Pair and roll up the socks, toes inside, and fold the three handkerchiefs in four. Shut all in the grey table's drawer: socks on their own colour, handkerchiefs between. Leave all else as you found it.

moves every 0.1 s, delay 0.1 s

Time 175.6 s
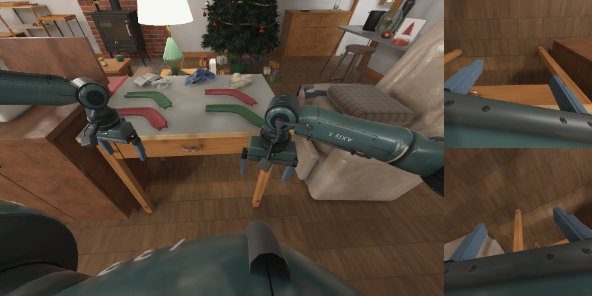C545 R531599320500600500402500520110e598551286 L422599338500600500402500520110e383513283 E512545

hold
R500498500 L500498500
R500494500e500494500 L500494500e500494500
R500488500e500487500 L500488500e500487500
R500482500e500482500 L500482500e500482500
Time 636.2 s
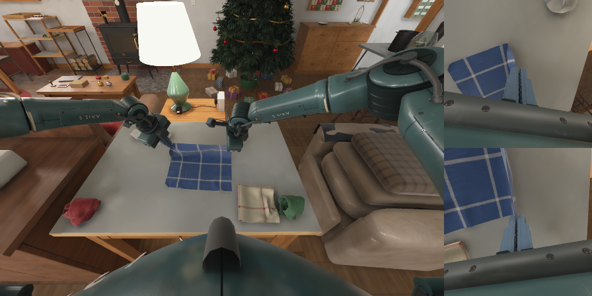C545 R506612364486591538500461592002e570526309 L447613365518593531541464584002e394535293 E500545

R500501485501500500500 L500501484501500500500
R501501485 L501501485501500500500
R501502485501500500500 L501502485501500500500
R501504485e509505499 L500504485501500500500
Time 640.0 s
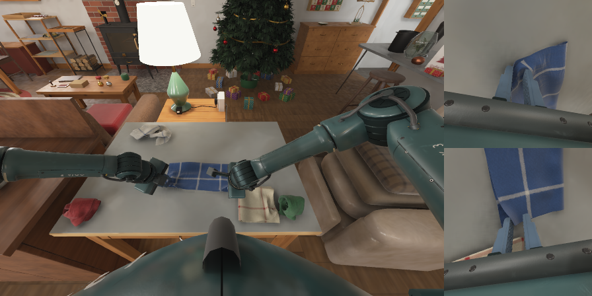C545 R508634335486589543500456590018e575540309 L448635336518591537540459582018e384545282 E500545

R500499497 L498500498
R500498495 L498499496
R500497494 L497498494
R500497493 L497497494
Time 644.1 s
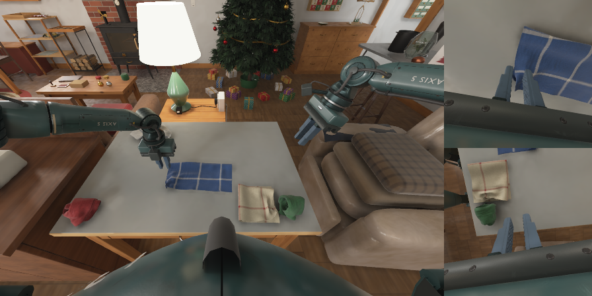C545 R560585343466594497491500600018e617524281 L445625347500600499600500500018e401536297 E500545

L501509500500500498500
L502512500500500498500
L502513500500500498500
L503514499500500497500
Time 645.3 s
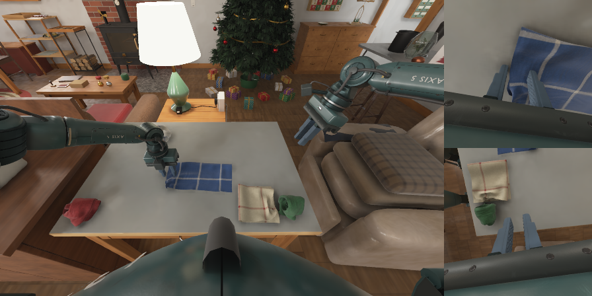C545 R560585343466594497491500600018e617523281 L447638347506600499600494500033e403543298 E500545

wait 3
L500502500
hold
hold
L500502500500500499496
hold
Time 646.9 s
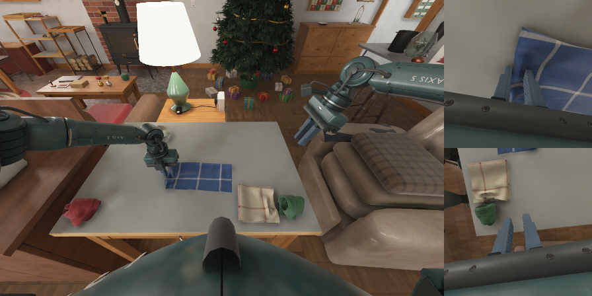C545 R560585343466594497491500600018e617523281 L447638347506600500600494500020e403544298 E500545

L500502500500500500496
hold
L500502499499500500496
hold
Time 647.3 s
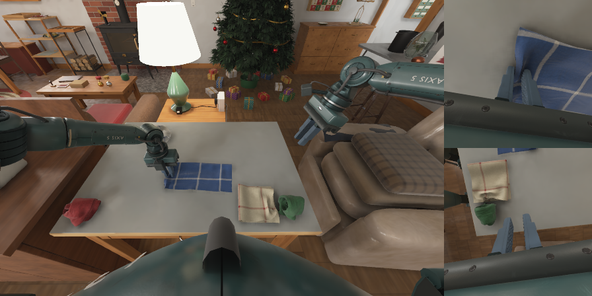C545 R560585343466594497491500600018e617523281 L447638347506600500600494500014e402544298 E500545

L500502499500500500497
hold
L499502499500500500497
hold
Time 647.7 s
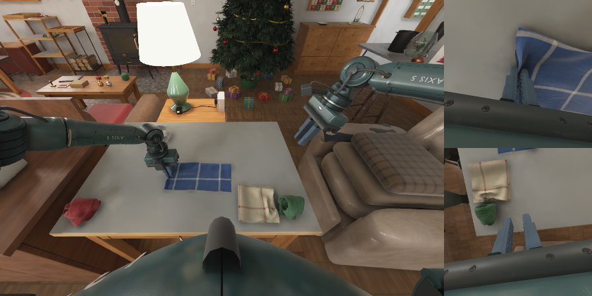C545 R560585343466594497491500600018e617523281 L447638347506600500600494501005e402544298 E500545

hold
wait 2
L499503500499500501506
hold
hold
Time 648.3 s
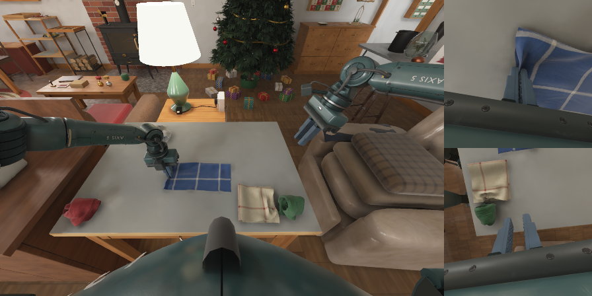C545 R560585343466594497491500600018e617523281 L447638347506600500600494500002e403544299 E500545

L499503499500500500500
hold
hold
L501496499
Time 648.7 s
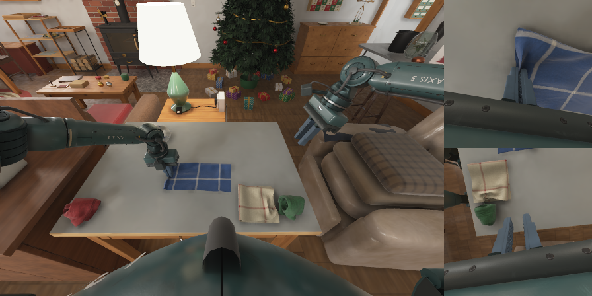C545 R560585343466594497491500600018e617523281 L447638347506600500600494500002e403544299 E500545

L503488499
L505481500
L506479501500500501500
L506482500
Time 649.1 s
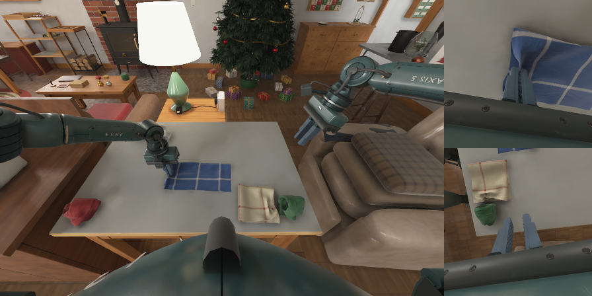C545 R560585343466594497491500600018e617523281 L448634347506600500600494500002e402541298 E500545

L505485500
L502492500
hold
hold
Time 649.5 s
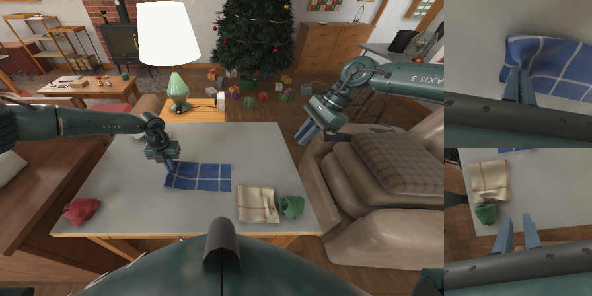C545 R560585343466594497491500600018e617523281 L450628347505600500600495500002e402538298 E500545

L500500500
L500501500
L498505500500500501500
L496510500500500502500
L494514500500500502500
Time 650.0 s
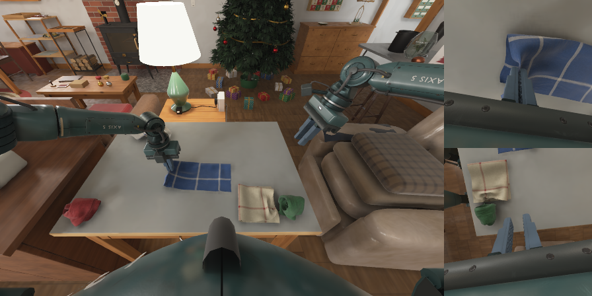C545 R560585343466594497491500600018e617523281 L450628347505600499600495500002e402538298 E500545

L494515500500500503500
L494514500500500503500
L495511500500500502500
L497506500
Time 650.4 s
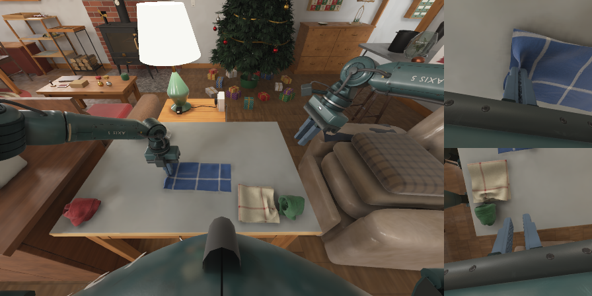C545 R560585343466594497491500600018e617523281 L447635347500600499600500500002e404542299 E500545

hold
hold
L500500500500500500539
hold
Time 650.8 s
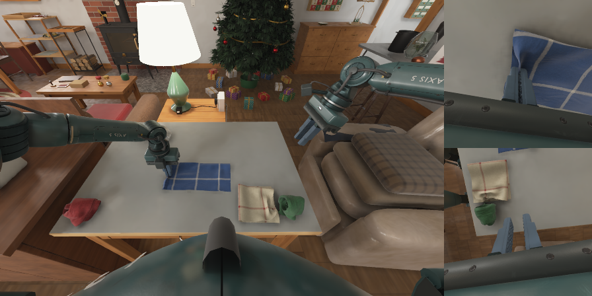C545 R560585343466594497491500600018e617523281 L447636347500600499600500500002e404542299 E500545

hold
hold
hold
hold
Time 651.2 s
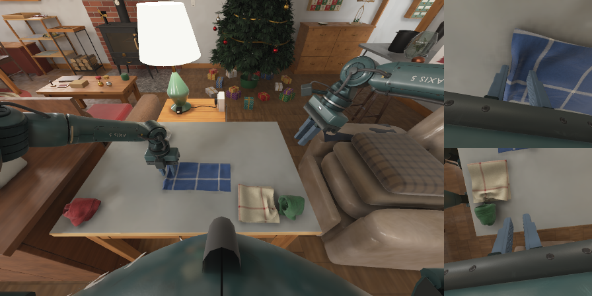C545 R560585343466594497491500600018e617523281 L447636347500600499600500500041e404542299 E500545

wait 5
L499499500
hold
hold
hold
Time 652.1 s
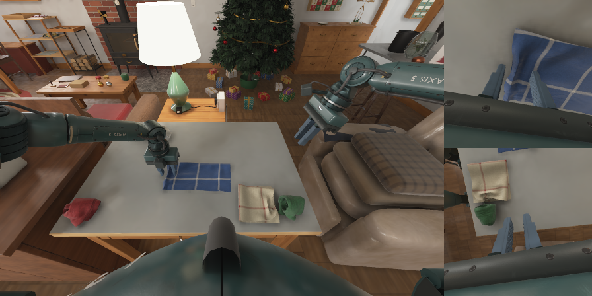C545 R560585343466594497491500600018e617523281 L446636347500600499600500500041e404542299 E500545

L501498500500500500504
L503496500500500499500
L504495500
L505496500500500499500
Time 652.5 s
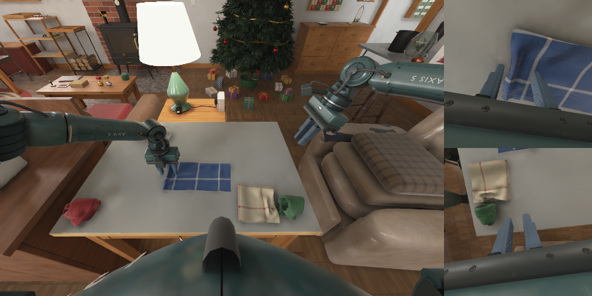C545 R560585343466594497491500600018e617523281 L447635347501600499600499500045e403541299 E500545

L508500500500500499500
L510504500
L507507500
L503507500
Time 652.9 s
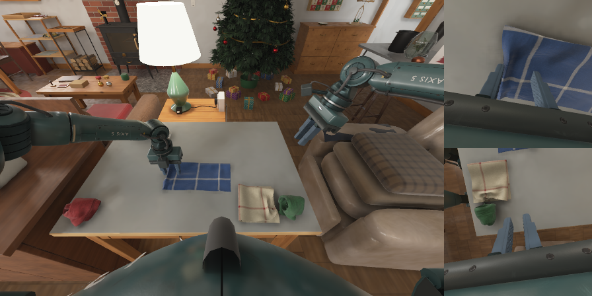C545 R560585343466594497491500600018e617523281 L451635347502600499600498500045e405542300 E500545

L500507500
L500506500
L500506500
L500505500
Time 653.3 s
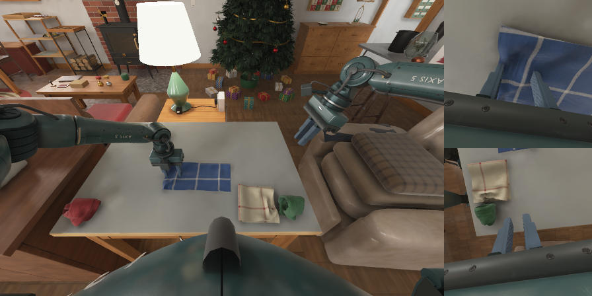C545 R560585343466594497491500600018e617523281 L451638347502600499600498501045e406544300 E500545

hold
hold
L499503499500500500493
hold
hold
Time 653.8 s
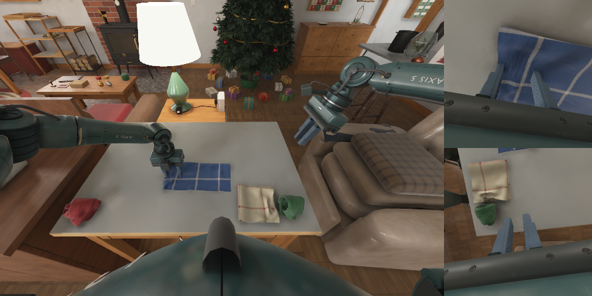C545 R560585343466594497491500600018e617523281 L451638347501600500600499501041e406544301 E500545

L501503499500500499493
hold
L500503499500500499493
hold
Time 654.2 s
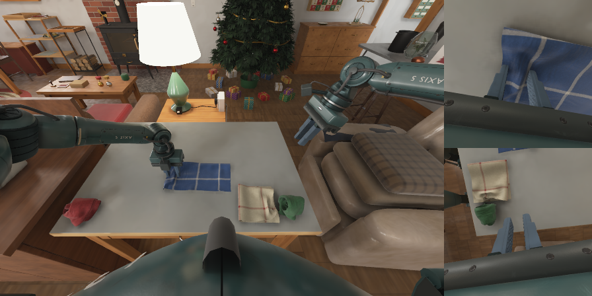C545 R560585343466594497491500600018e617523281 L451638347501600500600499501032e406544301 E500545

L501503499499500500493
hold
L500503499500500499493
L500503499500500499500
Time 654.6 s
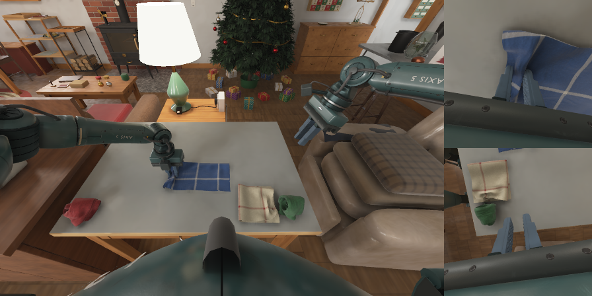C545 R560585343466594497491500600018e617523281 L451638347501600500600499501018e406544301 E500545

L500503499500500500496
hold
L500503499499500500497
hold
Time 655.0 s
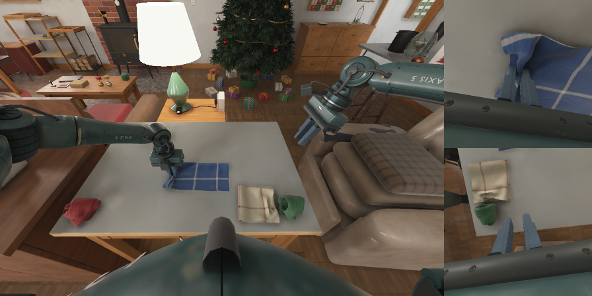C545 R560585343466594497491500600018e617523281 L451638347501600500600499501009e406544301 E500545

hold
hold
L500503499500500499497
L500503499500500499504
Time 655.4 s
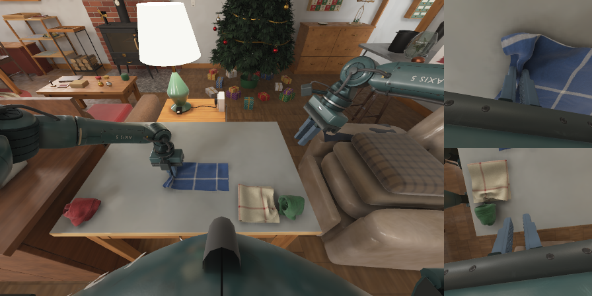C545 R560585343466594497491500600018e617523281 L451638347502600500600498501003e406544301 E500545

L500503499500500500504
hold
hold
hold
L501498499
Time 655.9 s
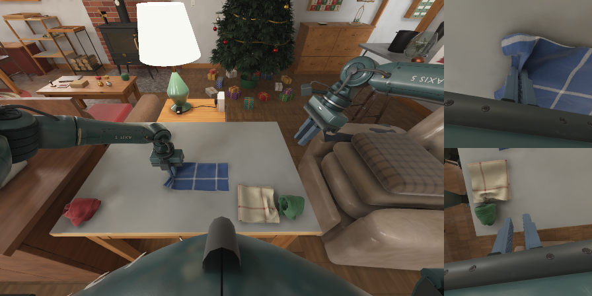C545 R560585343466594497491500600018e617523281 L451638347502600500600498501003e406544301 E500545

L503493499e502493502
L504487500
L505483500
L505483500
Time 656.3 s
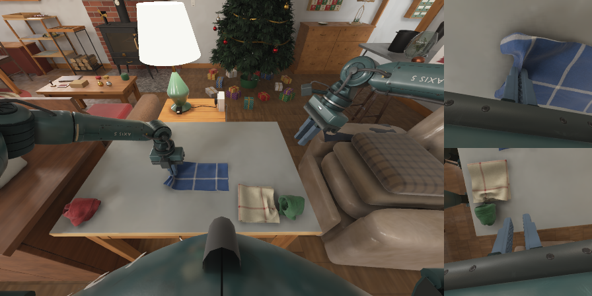C545 R560585343466594497491500600018e617523281 L452633347502600500600498501003e406540301 E500545

L506484500
L507485500
L508485500
L510486500499500501500
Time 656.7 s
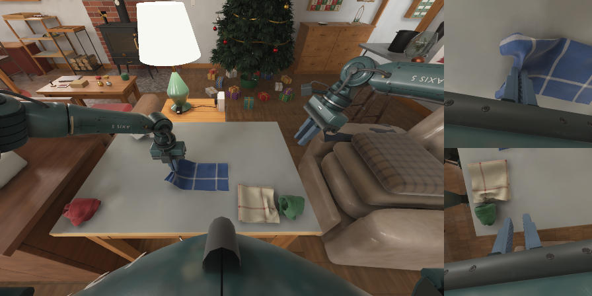C545 R560585343466594497491500600018e617523281 L455627347502600500600498501003e406537301 E500545

L511486500
L513487500500500501500
L513489499
L514491499500501502500
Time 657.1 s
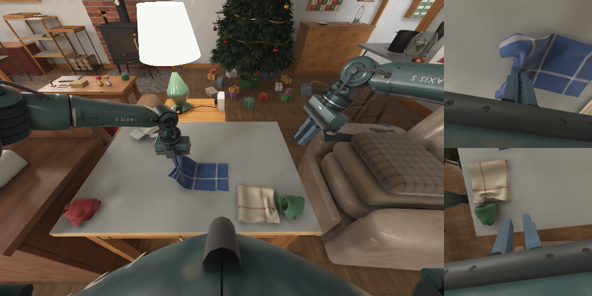C545 R560585343466594497491500600018e617523281 L460622346500600499600500501003e408534302 E500545

L517493500500501503500
L518494500500500504500
L519495499500500504500
L519496499500500504500
